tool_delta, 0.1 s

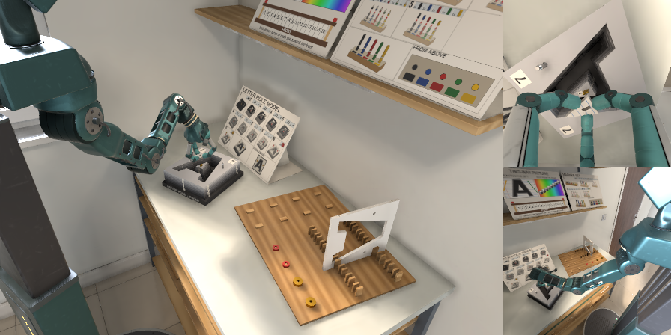R -201 754 1210, 2 100 3, -100 2 4, 19, tips 0 -19 136, 14 8 136, -16 9 136. Base. Camera 1713, 0 55 83, 100 -1 0

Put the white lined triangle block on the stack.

R500499514499501499486t500507496i492494494m510490491 B500500500
